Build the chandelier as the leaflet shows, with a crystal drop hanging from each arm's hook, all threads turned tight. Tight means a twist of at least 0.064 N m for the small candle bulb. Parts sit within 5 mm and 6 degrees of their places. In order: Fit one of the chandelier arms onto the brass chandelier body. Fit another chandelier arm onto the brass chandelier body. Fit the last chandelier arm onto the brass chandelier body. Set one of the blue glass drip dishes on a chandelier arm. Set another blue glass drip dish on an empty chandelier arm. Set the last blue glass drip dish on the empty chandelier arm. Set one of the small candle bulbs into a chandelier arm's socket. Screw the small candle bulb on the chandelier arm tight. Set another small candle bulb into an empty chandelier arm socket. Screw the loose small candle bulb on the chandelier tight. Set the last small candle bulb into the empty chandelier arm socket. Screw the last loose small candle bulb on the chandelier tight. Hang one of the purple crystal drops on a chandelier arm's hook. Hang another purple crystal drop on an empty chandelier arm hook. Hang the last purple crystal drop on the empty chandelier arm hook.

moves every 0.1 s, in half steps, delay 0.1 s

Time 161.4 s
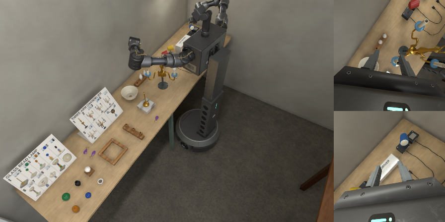C553 R556854812477577559594501535046e627776784 L430834651509589544598500481055e439765560

hold
hold
L498520502496504501500 B500500500
L497544506489510505500
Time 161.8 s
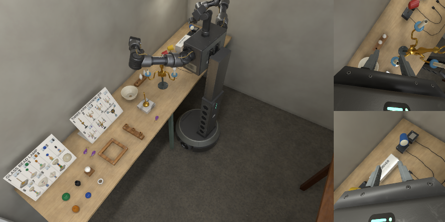C553 R556854813477577559594502535046e627776784 L431833652509589544598500481055e439765560

L496572512483516508500e474516555
L498592518478520511500
L499604522476522511500
L497606522476524513500
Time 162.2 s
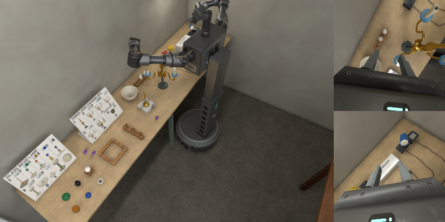C553 R556854812477577559594501535046e627776784 L430846653508594533596502471055e434767570

L495604522476526513500
L491602523478528511500e482542604
L486594530481530509500e486548599
L481586538485532510500e493546596
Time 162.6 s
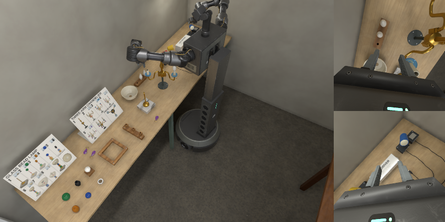C553 R556854813477577559594501535046e627776784 L429867658505599516589503454055e430773591

L478576543487534508500e501536597
L476570545489536507500
L473562547491536505500
L472560545493536505500e510552572
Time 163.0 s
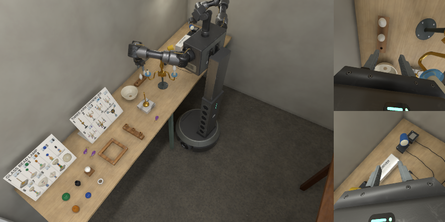C553 R556854813477577559594501535046e627776784 L425884666502600505575502434055e430782611

L476566539495530503500e512560562
L482572530495524503500
L488562516
L495544507500504502500
